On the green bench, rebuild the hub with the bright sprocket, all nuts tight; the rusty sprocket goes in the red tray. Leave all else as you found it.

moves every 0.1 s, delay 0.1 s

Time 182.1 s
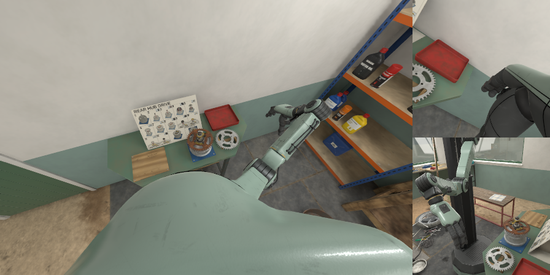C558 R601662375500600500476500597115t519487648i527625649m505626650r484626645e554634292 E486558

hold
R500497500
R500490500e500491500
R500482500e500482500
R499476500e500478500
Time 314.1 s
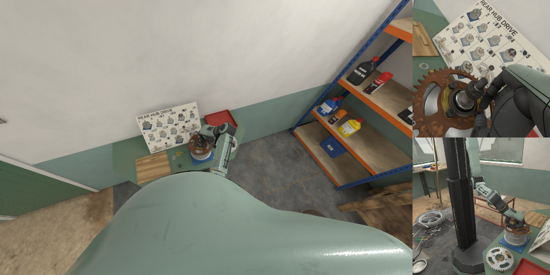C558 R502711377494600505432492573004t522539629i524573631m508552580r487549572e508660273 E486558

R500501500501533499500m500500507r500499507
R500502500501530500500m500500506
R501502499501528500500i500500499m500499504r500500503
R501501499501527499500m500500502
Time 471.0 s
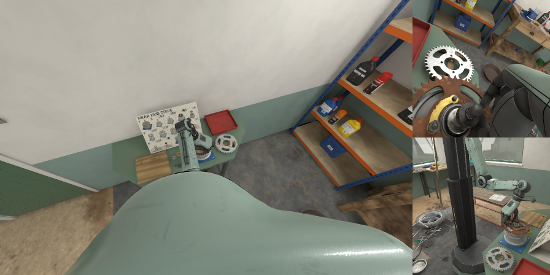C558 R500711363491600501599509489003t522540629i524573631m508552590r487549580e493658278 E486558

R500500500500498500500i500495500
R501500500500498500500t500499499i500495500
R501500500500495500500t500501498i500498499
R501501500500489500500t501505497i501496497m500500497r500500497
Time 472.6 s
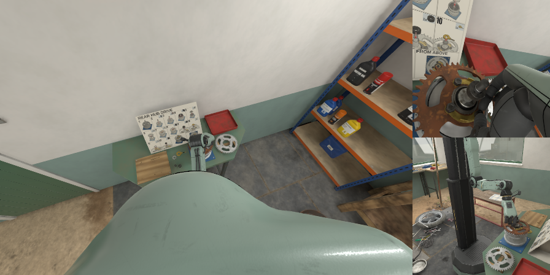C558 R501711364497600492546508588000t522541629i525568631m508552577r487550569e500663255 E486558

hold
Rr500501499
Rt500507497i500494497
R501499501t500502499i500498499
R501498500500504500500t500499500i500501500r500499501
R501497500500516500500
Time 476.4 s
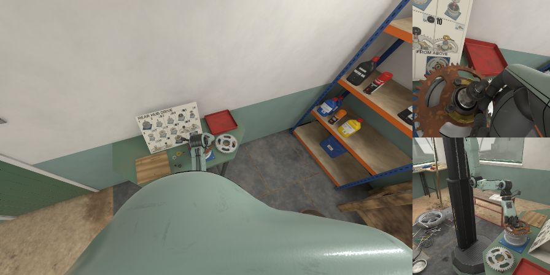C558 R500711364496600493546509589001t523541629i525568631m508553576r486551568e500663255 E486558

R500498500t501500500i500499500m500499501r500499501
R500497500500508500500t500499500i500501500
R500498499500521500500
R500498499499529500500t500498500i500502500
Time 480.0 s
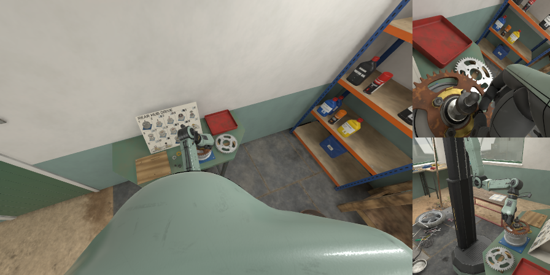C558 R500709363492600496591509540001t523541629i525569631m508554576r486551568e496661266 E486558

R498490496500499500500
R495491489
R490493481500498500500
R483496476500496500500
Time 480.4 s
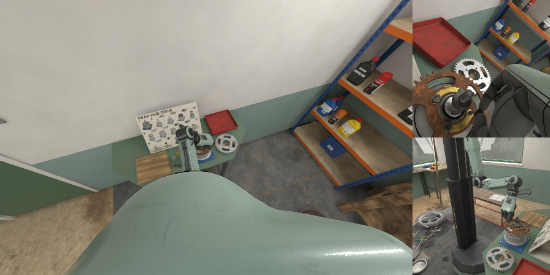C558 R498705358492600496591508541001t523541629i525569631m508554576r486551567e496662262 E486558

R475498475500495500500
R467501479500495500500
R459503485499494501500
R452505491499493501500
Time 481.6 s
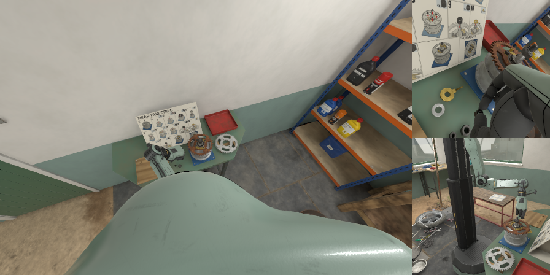C558 R453727350495600494575508565001t523541629i525569631m508554576r486551567e487662261 E486558

R497536512500496501500
R500531511
R502526508501498501500
R502519505
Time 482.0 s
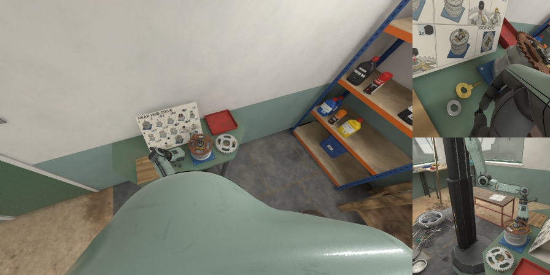C558 R452741354494600493572509569001t523541629i525569631m508554576r486551567e485660265 E486558

R501514502
R500510501
R500507500
R500503500
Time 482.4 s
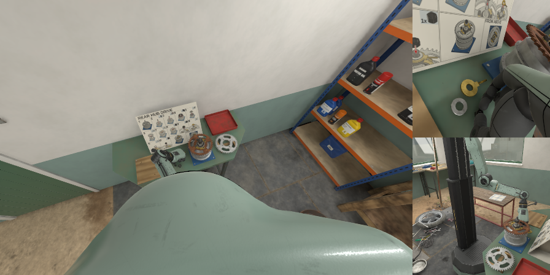C558 R452746355494600494572508569001t523541629i525569631m508554576r486551567e484660267 E486558

R500501500
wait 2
Rt501507497i501493497
Rt500503499i500498499
Rt500499500i500501500
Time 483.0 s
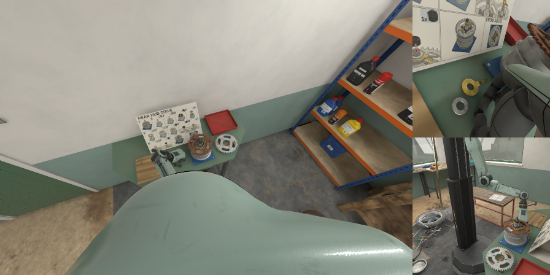C558 R452746355494600494572508569001t523541629i525569631m508554576r486551567e484660267 E486558

hold
Rt500498500i500501500
Rt500497500i499504500m500499504r500498504
Rt500499500m500498508r500497507
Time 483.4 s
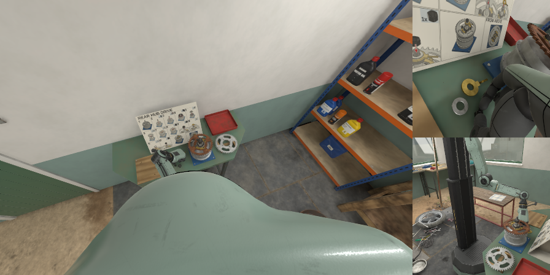C558 R452746355494600494572508569003t523540629i525570631m508554576r486551567e484660267 E486558

Rm500498509r500498509
R500499500m499500507r500499507
Rm499500505r500500505
R500499500m500500504
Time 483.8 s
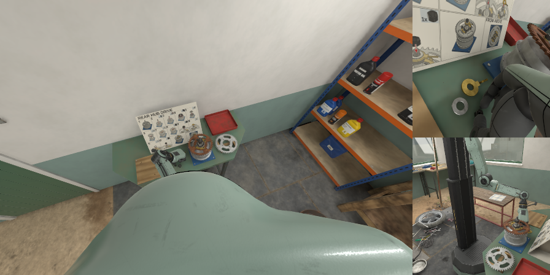C558 R452746355494600494572508569005t523539629i524573631m508552586r486548577e484660267 E486558

R500496500
R500492500r500500501
R500489500500498500500
R499486501500496500500
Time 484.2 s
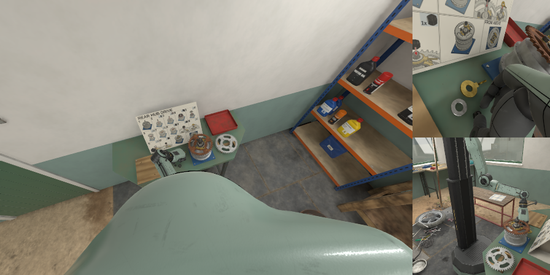C558 R452744355494600494572508569004t523539629i524573631m508552589r486548579e485660266 E486558

R497484503500491500500
R496483504499487500500
R496482505499483500500
R496480507500479500500
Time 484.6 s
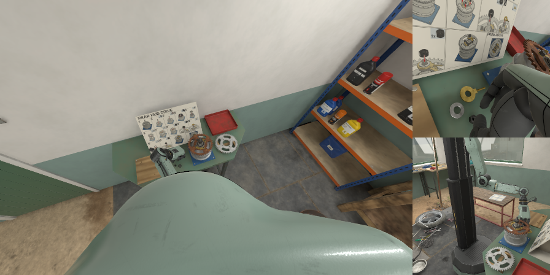C558 R451736356495600492560509580004t523539629i524573631m508552589r486548580e487661263 E486558

R497480508500476500500
R498481509500475500500
R501481509500475500500
R503481510501475500500
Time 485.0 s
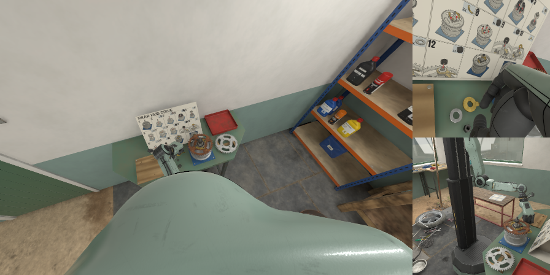C558 R450728360498600491527509596004t523539629i524573631m508552589r486548580e491662260 E486558

R506482511500476500500
R509483511500476500500
R510483512500475501500
R512484512500475501500
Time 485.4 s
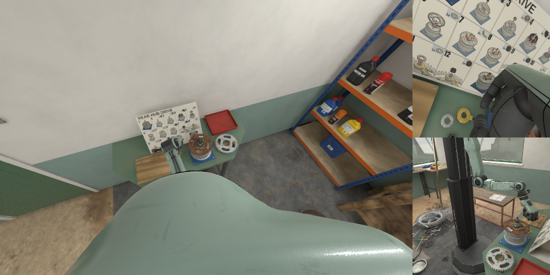C558 R453720365502600491490509599004t523539629i524573631m508552589r486548580e494662261 E486558

R514483514500475500500
R514484515500475500500
R514485517500475500500
R514486517499476500500
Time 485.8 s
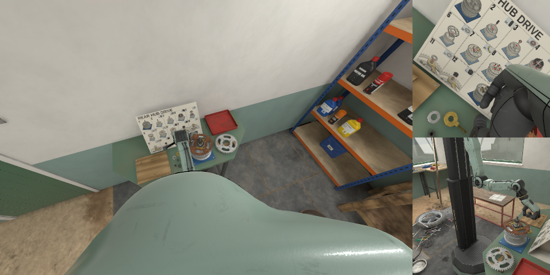C558 R459713371504600493453509588004t523539629i524573631m508552589r486548580e495661269 E486558

R514486517499476500500
R514487517500475500500
R514489516500475501500
R514490515499475500500
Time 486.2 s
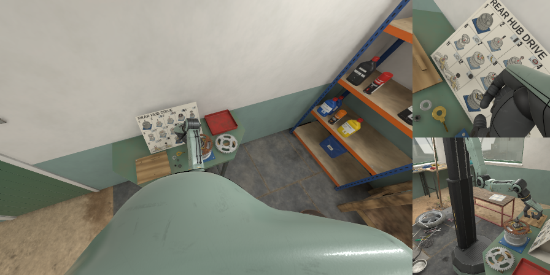C558 R465707378507600495424509564004t523539629i524573631m508552589r486548580e497656283 E486558

R514491513500475500500
R515492511500475500500
R516494508500476500500
R517495505500476500500
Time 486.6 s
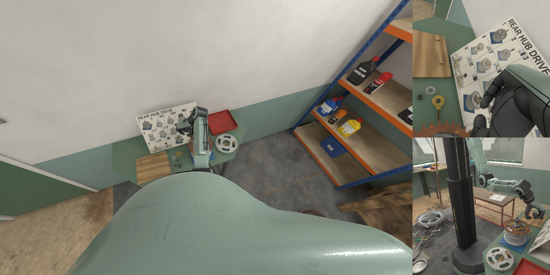C558 R472703384508600497405508531004t523539629i524573631m508552589r486548580e500649297 E486558

R518498500499476500500
R519499498500477499500
R517501496500479500500
R516503494500481500500
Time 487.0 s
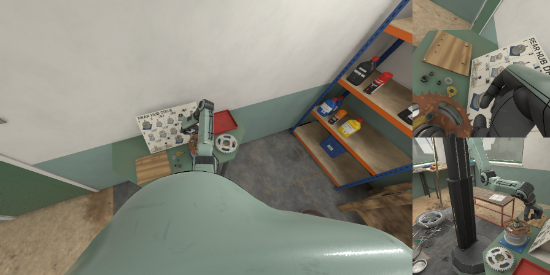C558 R480702384509600501400509495004t523539629i524573631m508552589r486548580e503643305 E486558

R514504494500484500500
R512506494499488499500
R509508495499491499500
R506509497500493500500
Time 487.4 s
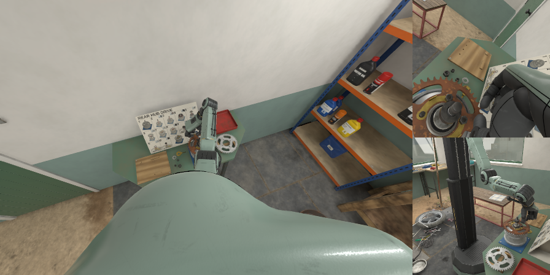C558 R486704382508600502404508473004t523539629i524573631m508552589r486548580e504641308 E486558

R503508498
R502507499
R501504500500500499500
hold
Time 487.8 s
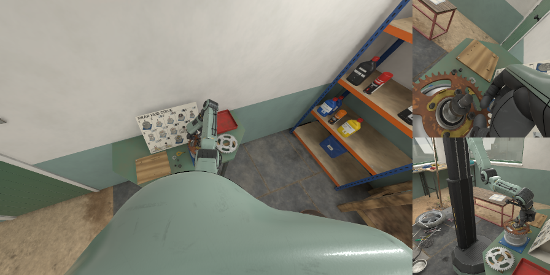C558 R487708381508600502405508469004t523539629i524573631m508552589r486548580e505640309 E486558

hold
hold
R501503499500519500500
R503506498501538500500
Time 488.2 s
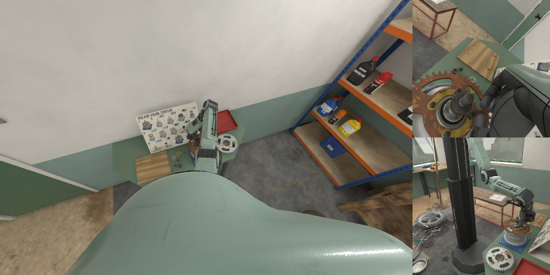C558 R487708381509600502404509472004t523539629i524573631m508552589r486548580e505642306 E486558

R503507496501533501500
R501506497501517501500
R500505500500510500500
R500503502500512500500
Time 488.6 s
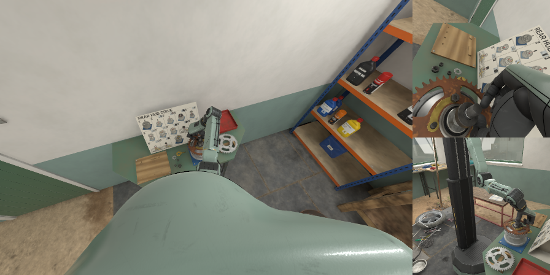C558 R488711380508600499401508512004t523539629i524573631m508552589r486548580e506649297 E486558

R501501502500514500500
R501500499500515500500
R501501499501511500500
R500503499
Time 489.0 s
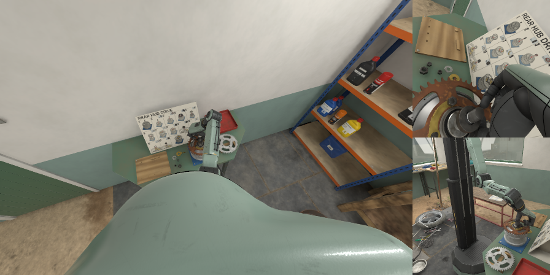C558 R488711380508600497406508532004t523539629i524573631m508552589r486548580e505652291 E486558

R499503500500501500500
R499502501
hold
hold
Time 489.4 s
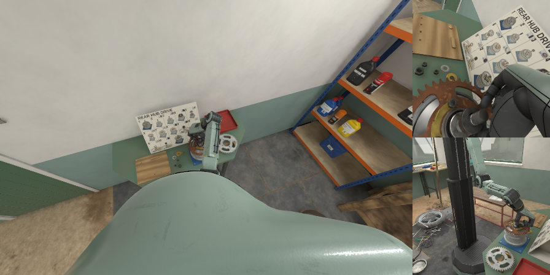C558 R488713380508600497407508534004t523539629i524573631m508552589r486548580e505652290 E486558

hold
hold
Rt500502500i500498500
Rt499505500i500495500
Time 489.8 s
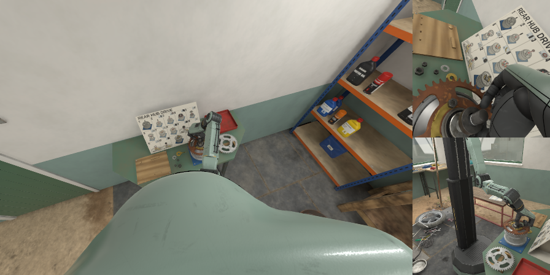C558 R488712380508600497406508534004t523539629i524573631m508552589r486548580e505652291 E486558

Rt500505500
Rt500499500i501495500
Rt500498499
Rt501506496i501494496m500500498r500500499
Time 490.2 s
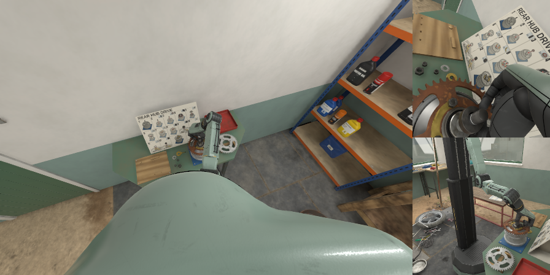C558 R488712380508600497406508534000t522541630i524569631m508552589r486548580e505652291 E486558

Rt502513493i502490493m500500496r500500496
Rt502518491i503486491
Rm500500496r500500496
R500500499500499500500i503485491m500500496r500500497
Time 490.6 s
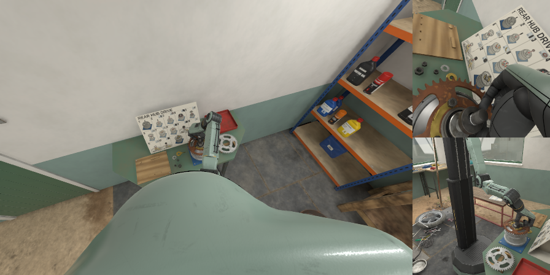C558 R488712380508600497406508534000t523541629i525568631m508552586r486548576e505652291 E486558

R500500499500498500500t501517491m500500496r500500497
Rm500500496r500501497
R500500500500497500500
R499500500500492500500m500500496r500501497
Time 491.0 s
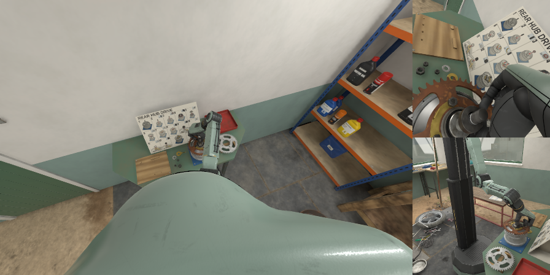C558 R488712380508600497406508532000t523541629i524568631m508552580r486549572e506652292 E486558

R499500500500486500500
R499500499500477500500m500501497r500501497
R499500499500469500500
R499500499500466500500
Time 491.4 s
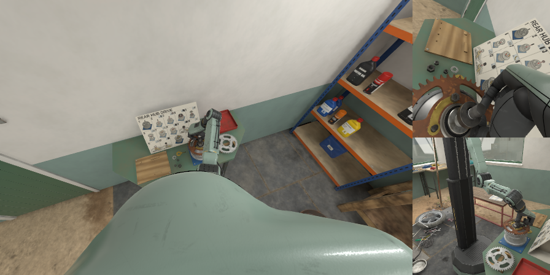C558 R488712380508600500400508505000t523541629i524568631m508553577r486550569e506647300 E486558

R499500499500469500500t501517491m500501499r500501499
R499500499500482500500
hold
hold
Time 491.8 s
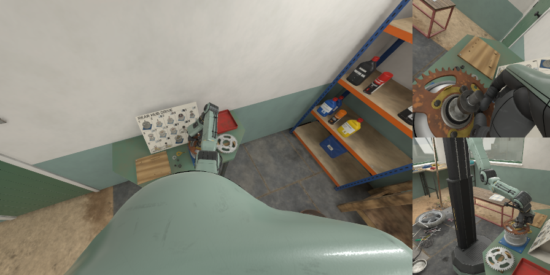C558 R488712380508600503405508469001t523541629i524568631m508554576r486551567e505641307 E486558

R500499500t500512494i502489494
R500498500t500504498i501496498
R500497500t500499500i500501500
R500496500
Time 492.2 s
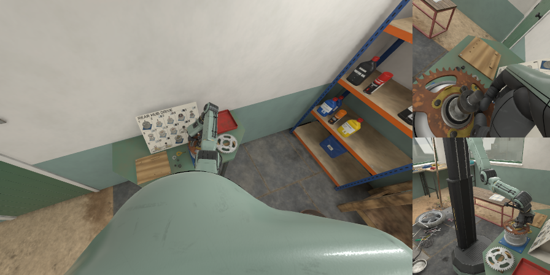C558 R488712380508600503405508469001t523541629i524568631m508554575r486551567e505641307 E486558

R500497500500501500500t501498500i500502500
R500500500t500497500i499504500m500499504r500499503
R500503500500501500500i499504500m500498508r500497507
R500504500t499499499m500499510r500497508
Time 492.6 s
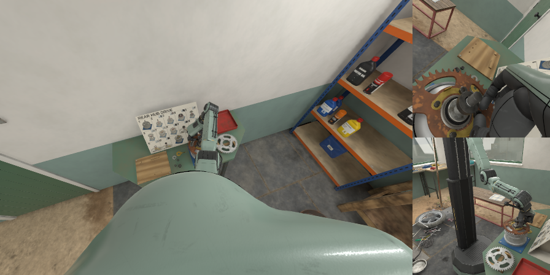C558 R488712380508600503405508470005t523539629i524572631m508553580r486550571e505641307 E486558

Ri500501499m500500507r500499507
Rm500500506r500500505
Rm500500503
R500500500m500500502r500500502
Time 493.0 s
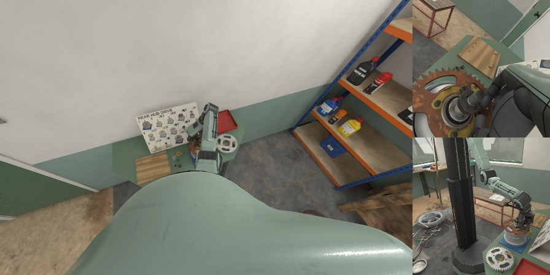C558 R488712380508600503405508471005t522539628i524573630m508552588r486548579e505642307 E486558

Rt500502500i500499500m500500501
Rt500505500i501495500
hold
Ri501495500
Rt500498500i500495500
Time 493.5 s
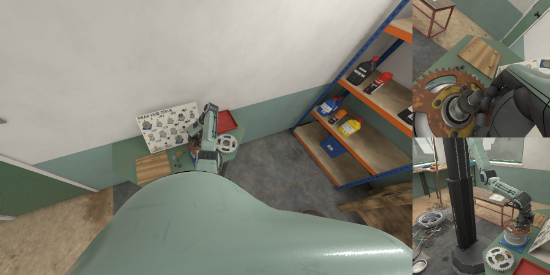C558 R488712380508600503405508471000t522542629i525569631m508552589r486548579e505641307 E486558

Rt500502498i500497498
Rt501509495i501492495m500500497r500500497
Rt502515492i503488492m500500496
Rt502516492i503487492r500500496
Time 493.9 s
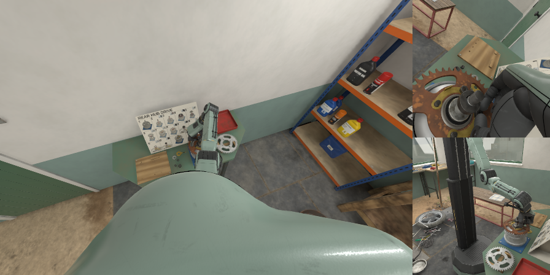C558 R488712380508600503405508471000t522541629i525568631m508552587r486549577e505641307 E486558

Rt502517491i503485491m500500496r500500497
R500500499500499500500m500500496r500500497
R500500499500498500500m500500496r500501497
R500500500500497500500t502517491m500500496r500501497
